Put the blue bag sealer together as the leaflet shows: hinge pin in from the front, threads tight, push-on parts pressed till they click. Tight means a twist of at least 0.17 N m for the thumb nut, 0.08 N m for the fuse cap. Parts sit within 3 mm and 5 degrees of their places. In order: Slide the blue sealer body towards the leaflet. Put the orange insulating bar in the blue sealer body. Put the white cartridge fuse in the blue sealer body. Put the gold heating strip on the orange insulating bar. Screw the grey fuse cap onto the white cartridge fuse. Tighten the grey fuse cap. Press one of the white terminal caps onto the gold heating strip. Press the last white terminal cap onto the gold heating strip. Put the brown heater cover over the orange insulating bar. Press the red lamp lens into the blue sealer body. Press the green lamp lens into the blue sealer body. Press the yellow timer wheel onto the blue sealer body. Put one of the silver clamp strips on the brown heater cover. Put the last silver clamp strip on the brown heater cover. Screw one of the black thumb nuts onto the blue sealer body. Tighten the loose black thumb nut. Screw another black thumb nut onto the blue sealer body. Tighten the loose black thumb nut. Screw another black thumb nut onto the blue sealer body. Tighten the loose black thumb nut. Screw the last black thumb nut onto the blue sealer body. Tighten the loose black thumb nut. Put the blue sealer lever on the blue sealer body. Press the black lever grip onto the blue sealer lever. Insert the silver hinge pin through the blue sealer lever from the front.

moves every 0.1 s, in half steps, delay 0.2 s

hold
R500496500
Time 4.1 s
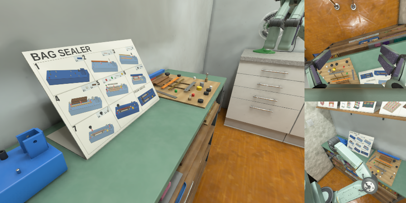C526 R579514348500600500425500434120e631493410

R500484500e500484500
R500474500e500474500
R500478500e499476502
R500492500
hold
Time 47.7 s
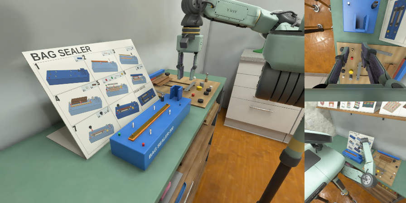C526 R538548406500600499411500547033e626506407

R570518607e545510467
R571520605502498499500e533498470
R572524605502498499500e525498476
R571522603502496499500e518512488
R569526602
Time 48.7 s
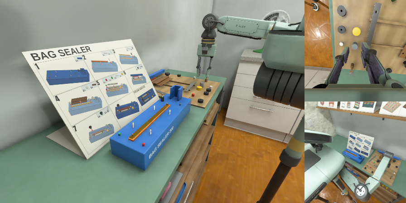C526 R570563453500600499409500542033e641514398

hold
R498502499500500500500
hold
hold
R500500500
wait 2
R500504500500492500500
R502512501500486500500
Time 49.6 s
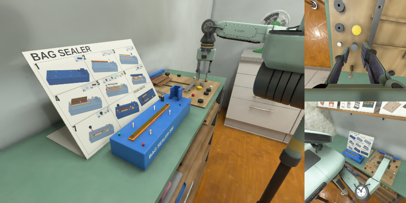C526 R569566453500600500409500542033e641516398

R504524499500482500500
R504532499500480500500
R502530499500486500500
R500524500
R500514500
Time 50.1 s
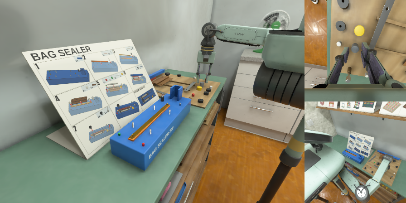C526 R570571453500600500404500529033e642519398

hold
hold
R500500500500500500467
hold
hold
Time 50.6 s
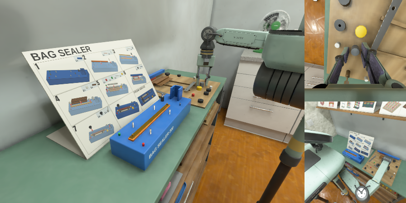C526 R570573453500600500404500529033e642520398

hold
hold
hold
hold
hold
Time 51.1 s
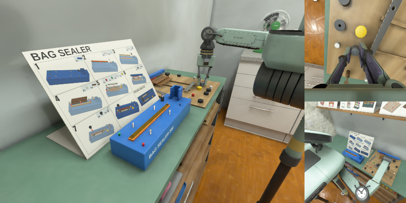C526 R570573453500600500404500529021e642520398

hold
hold
R500486500
R501468498
R496440493500494500500
R488422482500486500500
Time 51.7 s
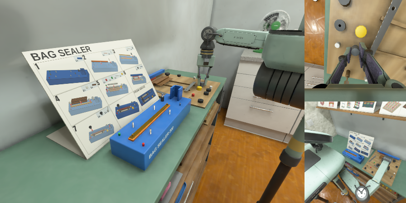C526 R570572453500600500404500529020e642519398

R469424460500468500500
R452436435500448500500e488454497
R438454416500434500500e487450496
R431468406498426499500e482466505
R426474401498422501500
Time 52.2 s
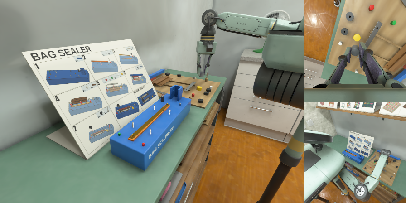C526 R563554442500600501400500501020e639508397

R427476403498422501500
R426474401498420499500
R425476402498422499500
R420480405498420499500e435494546
R419486411498422501500e421492546
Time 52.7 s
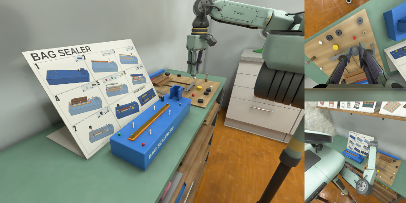C526 R544546417500600501423501436020e629505405

R413488411498422501500
R410492415498422499500
R409494417498422499500
R415498425500428500500e385494532
R432516439499444502500e409502522
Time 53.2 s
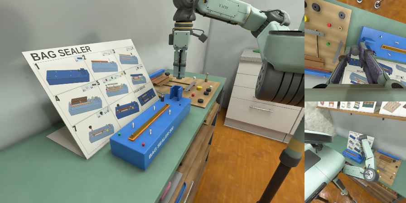C526 R522543393501600500484500401020e603503417

R455534460499462502500
R479542480498480501500
R493534494499494502500
R498520499
hold
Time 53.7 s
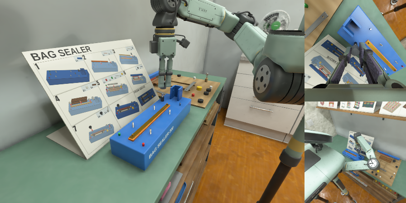C526 R509549382501600500522500402020e588506421

hold
R502500501
hold
hold
hold
R500508500
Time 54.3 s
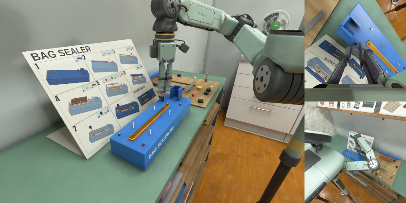C526 R509551382500600500522500402020e589507421

R498516499
R498522499501500498500
R498522499
R500518500502500501500
R500514500
R500508500
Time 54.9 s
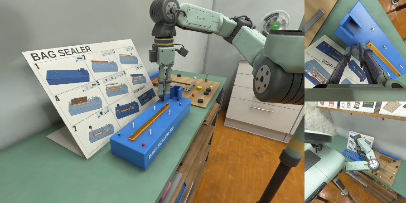C526 R509555382501600501521500402020e588509422

hold
hold
hold
R500504500
R500508500500508500500
R500506500500548500500
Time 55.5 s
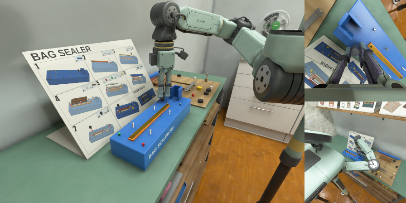C526 R509557382501600501521501402020e588509422

R500504500500592500500e511454484
R500504500500616500500
R500504500500622500500e508464486
R500504500500622500500e504482493
R500504500500622500500e500502500
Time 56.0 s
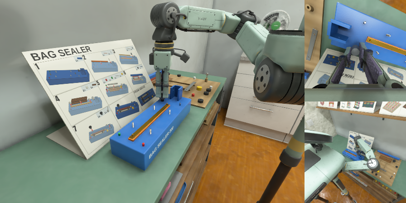C526 R509557382501600500457501410020e591501419

R498504499500622500500
R498504499498620499500e502498499
R500504500498624499500e501508502
R500504500500620500500e501508502
R500504500500622500500e501508502
